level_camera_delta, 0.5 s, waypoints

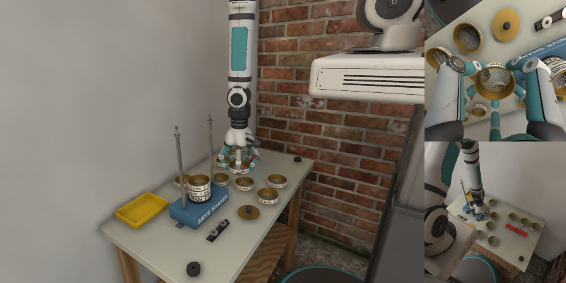R 82 406 778, 0 100 0, -89 0 45, 72, tips 0 -45 146, 42 -14 146, 26 35 146, -26 36 146, -42 -14 146. Base. Camera 543, -2 37 93, 100 4 0

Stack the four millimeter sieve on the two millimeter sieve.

R438474410500496499485t500507498i490503498m495491498r508491497l510504497 B500500500
